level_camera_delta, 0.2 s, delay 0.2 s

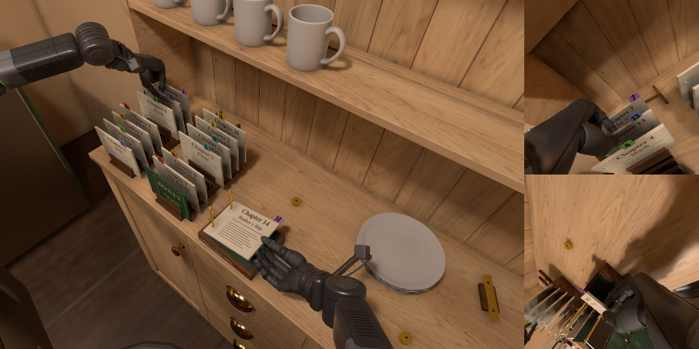R 31 645 357, -74 -4 68, 10 98 17, 6, tips 16 36 125, 22 57 126, 4 56 126, -13 54 122, -28 53 109. L -276 565 790, 6 100 7, -59 9 -80, 0, tips 15 -39 124, 17 -54 125, 7 -44 63, -10 -41 57, -22 -41 51. Base. Camera 726, 2 76 65, 100 -3 0

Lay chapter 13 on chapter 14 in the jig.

R522486480514502487513t500494500i499506500m500508500r500511500l499512500 L500500500500500500500t502486495i503514494m500499499r499499499l500499499 B500500500
